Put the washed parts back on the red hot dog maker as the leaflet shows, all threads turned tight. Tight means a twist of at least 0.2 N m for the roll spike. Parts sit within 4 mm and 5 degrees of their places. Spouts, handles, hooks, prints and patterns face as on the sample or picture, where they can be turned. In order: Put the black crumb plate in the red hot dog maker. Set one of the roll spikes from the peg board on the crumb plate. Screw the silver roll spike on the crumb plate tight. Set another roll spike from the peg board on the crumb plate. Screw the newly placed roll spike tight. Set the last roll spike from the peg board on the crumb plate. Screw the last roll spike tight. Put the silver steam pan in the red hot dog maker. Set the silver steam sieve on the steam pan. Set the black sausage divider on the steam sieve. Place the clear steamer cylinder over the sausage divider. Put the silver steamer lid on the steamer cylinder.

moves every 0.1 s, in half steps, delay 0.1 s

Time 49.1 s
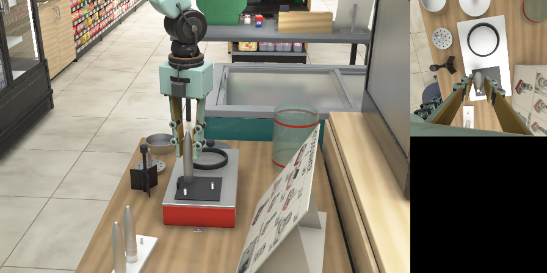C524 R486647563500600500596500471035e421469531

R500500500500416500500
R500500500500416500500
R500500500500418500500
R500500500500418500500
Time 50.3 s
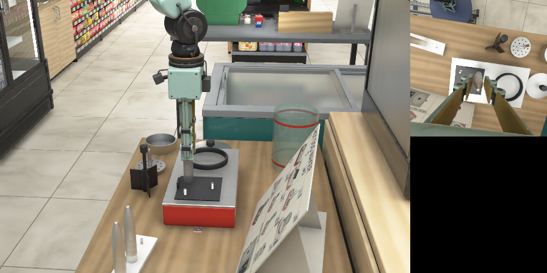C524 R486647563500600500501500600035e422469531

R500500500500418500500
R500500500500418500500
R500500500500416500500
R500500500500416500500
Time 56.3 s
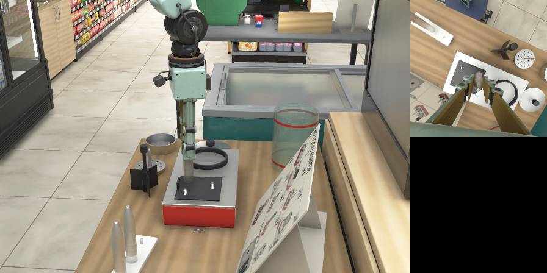C524 R486647563500600500484500599026e422469531

hold
hold
hold
R500500500500508500500
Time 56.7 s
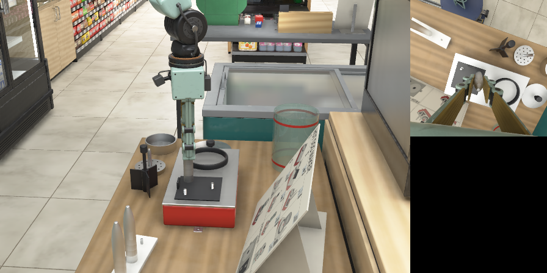C524 R486647563500600500490500600026e422469531

R500500500500514500500
R500500500500516500500
R500500500500514500500
R500500500500510500500
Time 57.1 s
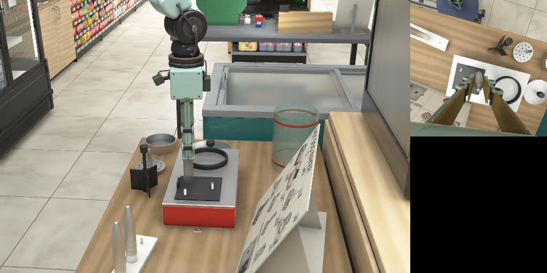C524 R486647563500600500499500600026e422469531

hold
hold
R500500500500508500500
R500500500500514500500
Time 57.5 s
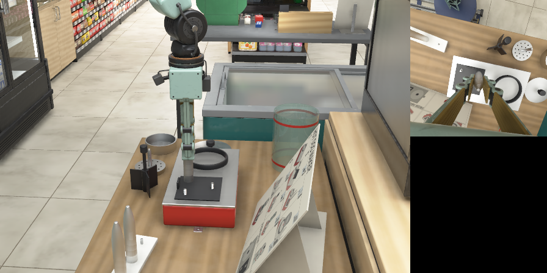C524 R486647563500600500501500600026e422469531

R500500500500516500500
R500500500500516500500
hold
hold
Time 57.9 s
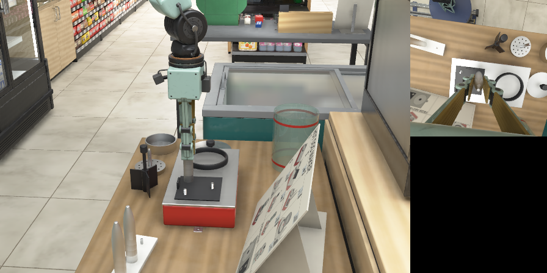C524 R486647563500600500510500600026e422469531

hold
R500500500500538500500
R500500500500572500500
R500500500500586500500
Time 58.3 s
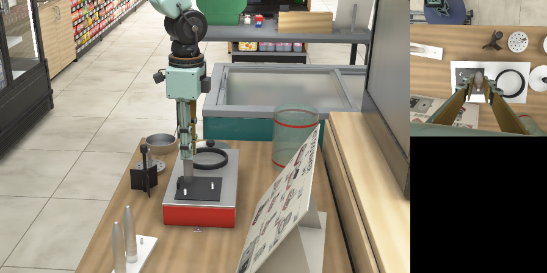C524 R486647563500600500521500598027e422469531

R499500502500584500500
R499500502500578500500
R499500502500566500500
R502500501500550500500
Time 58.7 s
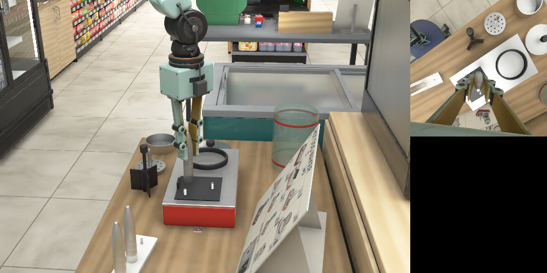C524 R485647563500600500576501565027e422469531

R502500501501536498500
R502500501501524498500
R502500501501516498500
R502500501500514500500
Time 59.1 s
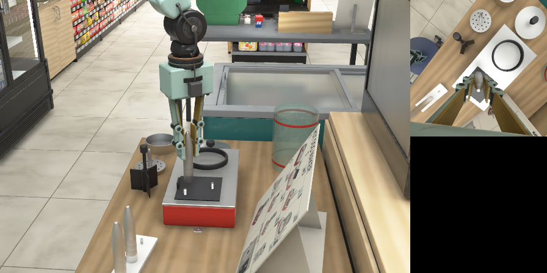C524 R485647563500600500589500545026e421469531

R502500501500512500500
R502500501500508500500
hold
hold
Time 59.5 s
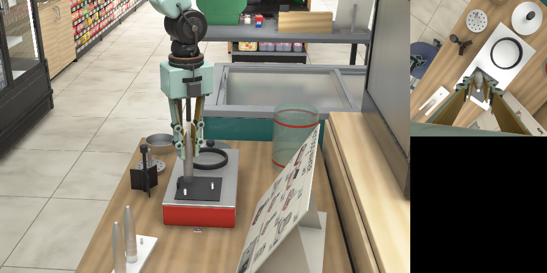C524 R485647563500600500592500539026e422469531

R502500501500506500500
R502500501500512500500
R502500501500514500500
R503500499501514498500
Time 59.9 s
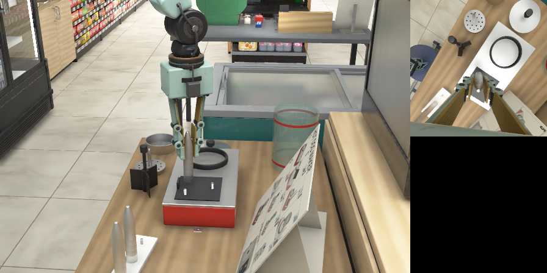C524 R485647563499600499594501534026e422469531

hold
R502500501500504500500
hold
hold
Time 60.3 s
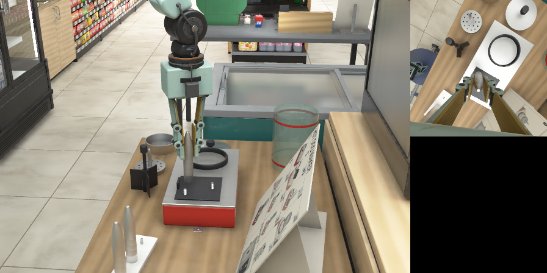C524 R485647563500600500596500529026e422469531

R502500501500500500510
R502500501500500500509
hold
hold
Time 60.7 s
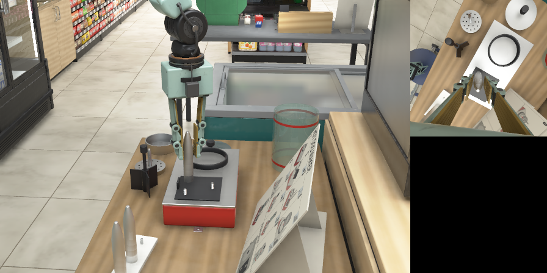C524 R486647563500600499596500529035e422469531

R500500500500494500500
R500500500500466500500
R500500500500436500500
R500500500502422501500
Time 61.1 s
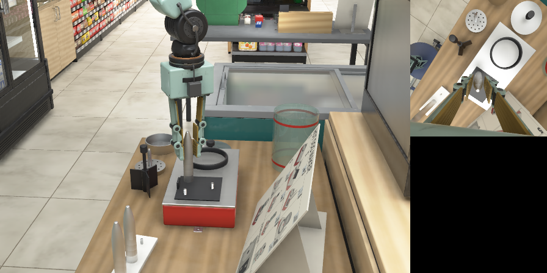C524 R486647563500600499589501545035e422469531

R500500500502420501500
R501500498500418500500
R500500500500418500500
R500500500500434500500
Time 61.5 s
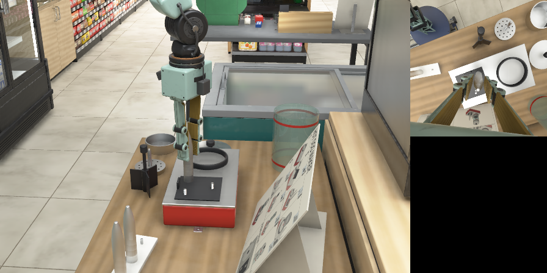C524 R486647563500600500548500588035e422469531

R500500500500466500500
hold
hold
R500500500500502500465
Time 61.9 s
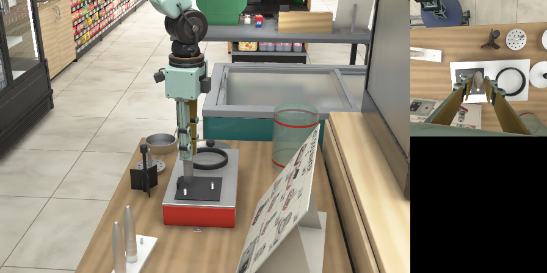C524 R486647563500600500527500596035e422469531

hold
hold
hold
R500500500500516500500
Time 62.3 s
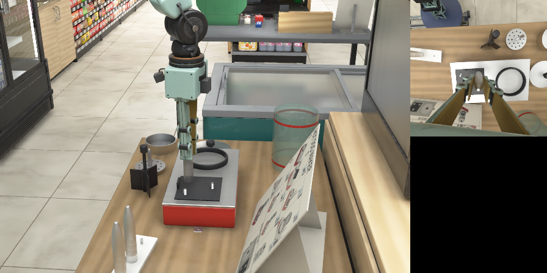C524 R486647563500600500527500596026e422469531

R500500500500548500500
R500500500500572500500
R500500500500582500500
R500500500500584500500
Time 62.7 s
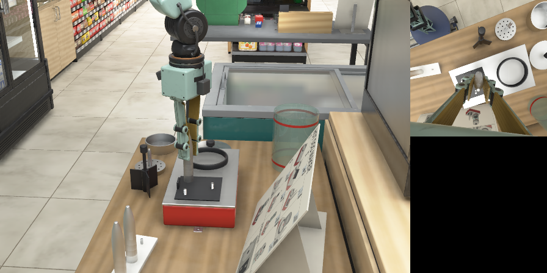C524 R486647563499600500560501580026e422469531

R499500502500584500500
R501500503500584500500
R502500501501584498500
R502500501501584498500
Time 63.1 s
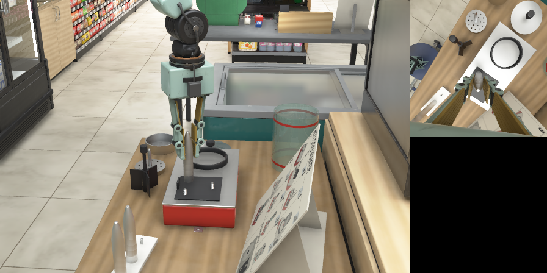C524 R485647563499600499595501531026e422469531

R502500501501584498500
R502500501500584500500
R502500501500578500500
R503500499500570500500
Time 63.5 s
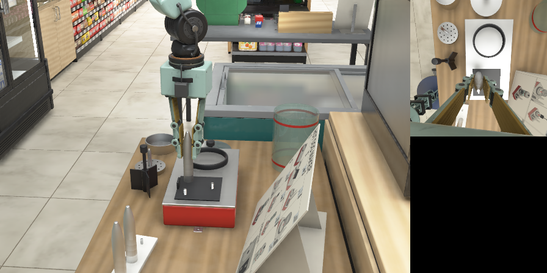C524 R485647563499600500597501478027e422469531

R501500498499558497500
R501500498499544497500
R502500501500532500500
R502500501500520500500
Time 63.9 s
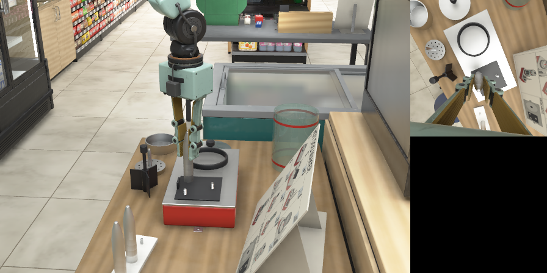C524 R485647563500600500578500437026e421469531

R502500501500514500500
R503500499501514498500
R503500499500512500500
hold
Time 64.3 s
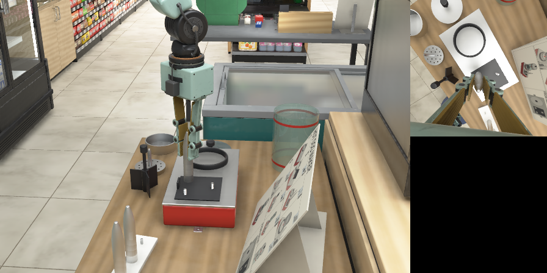C524 R485647563499600500571500429026e422469531

hold
R501498498501502498510
R500498500501502498509
hold
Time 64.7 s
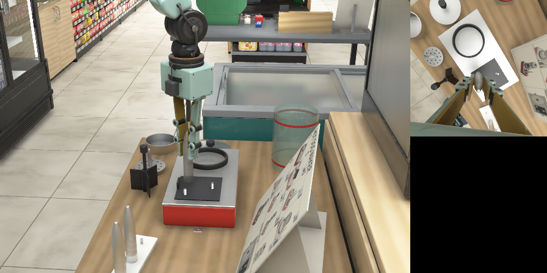C524 R485647563500600500570500428026e422469531

hold
R500500500499498502500
R500502500499490502500
R501502498500482500500
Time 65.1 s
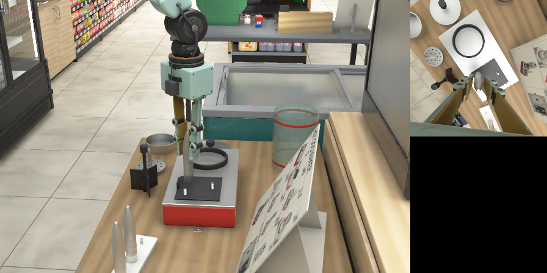C524 R486647563499600500570500429035e421469531

R500500500500486500500
R500498500500494500500
R500500500
R498500499500500500465
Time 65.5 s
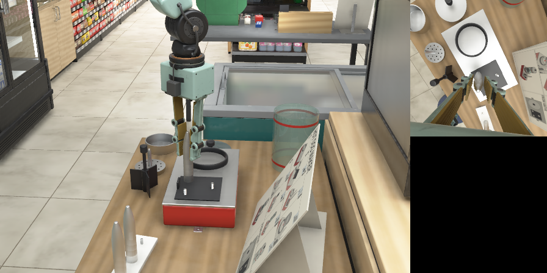C524 R486647563499600500576500435035e422469531

R500500500
hold
hold
hold
hold
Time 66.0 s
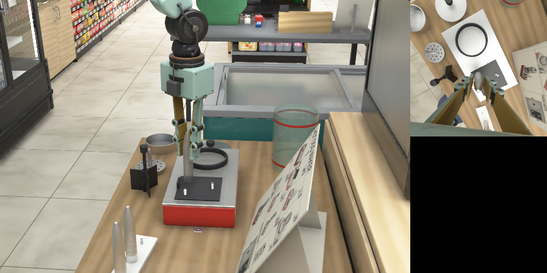C524 R486647563499600500576500435031e422469531

hold
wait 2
R501500498500504500500
R501500498500510500500
R501500498498516499500
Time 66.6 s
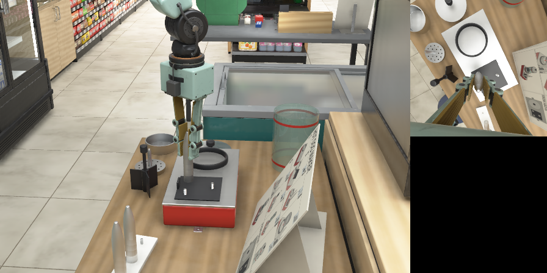C524 R486647563499600500576501434026e422469531

R501500498498516499500
R500500500500512500500
hold
hold
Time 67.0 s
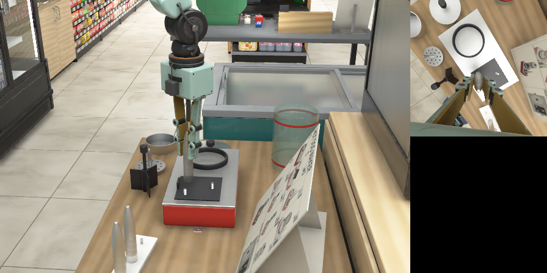C524 R486647563499600500569500428026e422469531

R501500498500502500510
R501500498500502500509
hold
hold
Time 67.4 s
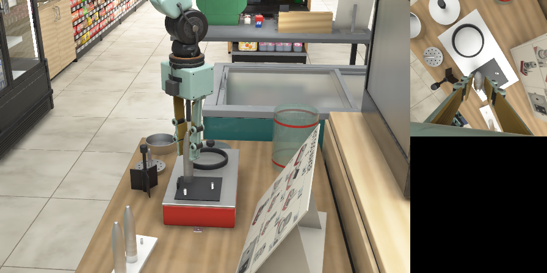C524 R486647563499600500569500428036e422469531

R500500500500498500500
R500500500500470500500
R500500500500436500500
R499500502500420500500
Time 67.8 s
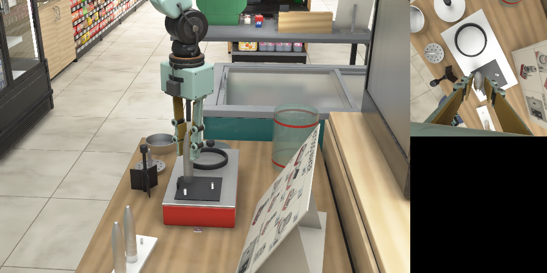C524 R486647563499600500579500439035e422469531

R500500500500416500500
R500500500500416500500
R500500500500418500500
R500500500500418500500
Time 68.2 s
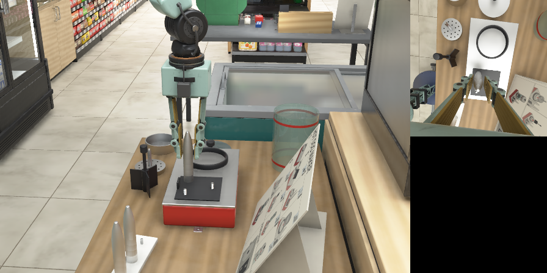C524 R486647563500600500600500496035e422469531

R500500500500418500500
R500500500500416500500
R500500500500418500500
R500500500500418500500
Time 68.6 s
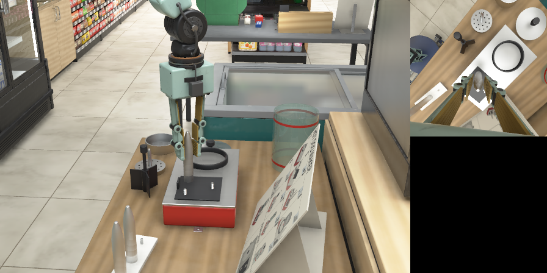C524 R486647563500600500584500555035e421469531

R500500500502416501500
R500500500500416500500
R500500500500418500500
R500500500500418500500
